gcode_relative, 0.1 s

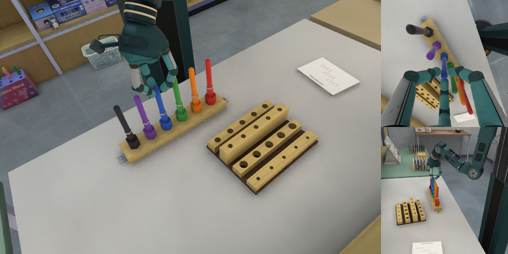R 318 -249 170, 0 0 -100, -44 90 0, 18, tips 0 -17 152, 15 9 152, -15 9 152. Camera 746 -411 546, -56 31 -77, 59 80 -11

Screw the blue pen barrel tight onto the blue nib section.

G91 G1 X0.0 Y0.0 Z0.0 A0.5 B0.0 C1.0 S14.9
M100 (thumb) 0.0 -2.2 -0.4
M100 (index) 1.4 1.2 -0.4
M100 (middle) -1.4 1.2 -0.4
